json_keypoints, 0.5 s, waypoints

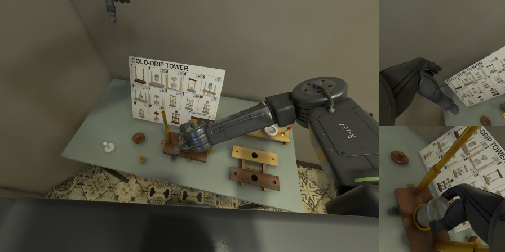R 417 32 94, 0 -1 -100, 91 41 0, 52, tips 14 8 105, 20 72 106, 5 72 105, -8 36 47, -18 35 43. L 537 189 517, 0 0 -100, -100 0 0, 81, tips 13 10 103, 18 -89 104, 3 -90 105, -11 -90 102, -24 -88 86. Base. Head 3 59. Camera 122 5 681, 52 3 -85, 5 -100 0
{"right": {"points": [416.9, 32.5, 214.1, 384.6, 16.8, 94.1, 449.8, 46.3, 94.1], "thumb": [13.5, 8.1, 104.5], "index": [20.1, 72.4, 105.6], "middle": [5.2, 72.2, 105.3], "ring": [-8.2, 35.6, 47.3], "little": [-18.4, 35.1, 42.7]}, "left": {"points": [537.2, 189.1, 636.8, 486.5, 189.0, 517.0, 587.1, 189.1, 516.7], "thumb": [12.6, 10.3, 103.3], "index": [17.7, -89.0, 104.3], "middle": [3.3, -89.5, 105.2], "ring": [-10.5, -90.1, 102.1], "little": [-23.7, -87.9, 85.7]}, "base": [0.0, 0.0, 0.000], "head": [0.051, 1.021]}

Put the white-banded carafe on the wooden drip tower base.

{"right": {"points": [416.6, 30.9, 204.1, 391.4, 17.8, 84.1, 443.2, 41.3, 84.1], "thumb": [14.7, 26.1, 102.5], "index": [19.7, 64.7, 105.5], "middle": [5.2, 62.3, 103.9], "ring": [-8.3, 34.9, 47.2], "little": [-18.2, 35.1, 42.6]}, "left": {"points": [537.2, 189.0, 636.6, 486.6, 189.0, 516.7, 587.2, 189.1, 516.5]}, "base": [0.3, -0.2, 0.000], "head": [0.051, 1.008]}
